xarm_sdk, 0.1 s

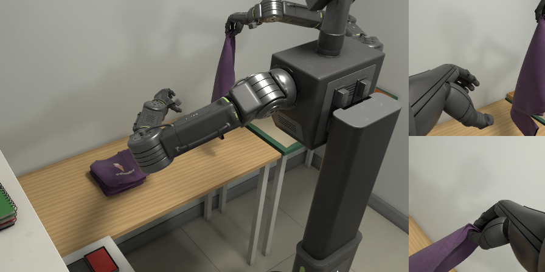R 546 -78 544, 33 9 -94, 91 25 34, 0, tips 14 37 103, 17 49 106, 3 47 105, -10 41 102, -23 43 92. L 499 193 371, 14 -76 -63, -91 14 -38, 56, tips 12 -5 104, 18 -74 105, 3 -73 105, -10 -74 102, -23 -76 91. Base. Camera -595 901 1181, 64 -49 -59, -59 -81 3
right.set_servo_cartesian([546.2, -78.0, 543.8, 160.0, 0.1, 105.2])
right.set_gripper_position(0)
right.move_thumb(14.3, 36.8, 103.0)
right.move_index(16.5, 49.4, 106.2)
right.move_middle(2.8, 47.5, 105.0)
right.move_ring(-10.2, 41.2, 102.1)
right.move_little(-22.9, 42.9, 92.1)
left.set_servo_cartesian([498.6, 193.5, 371.3, -148.7, -42.7, -121.2])
left.set_gripper_position(588)
left.move_thumb(12.3, -5.0, 104.4)
left.move_index(17.8, -73.5, 105.2)
left.move_middle(3.1, -73.1, 105.2)
left.move_ring(-10.4, -73.8, 102.2)
left.move_little(-23.2, -75.9, 91.4)
base.move(0.0, 0.0, 0.0)

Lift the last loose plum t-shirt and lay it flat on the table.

right.set_servo_cartesian([546.2, -78.3, 543.9, 160.0, 0.1, 105.2])
right.move_thumb(14.9, 51.5, 96.4)
right.move_index(16.5, 35.1, 100.9)
right.move_middle(3.7, 42.4, 102.9)
right.move_ring(-10.2, 41.1, 102.1)
right.move_little(-22.9, 42.8, 92.1)
left.set_servo_cartesian([500.0, 193.5, 361.4, -148.5, -48.2, -119.4])
left.move_thumb(12.3, -4.8, 104.4)
left.move_index(17.8, -73.1, 105.2)
left.move_middle(3.1, -73.3, 105.3)
left.move_little(-23.2, -76.0, 91.6)
base.move(0.1, 0.1, 0.0)
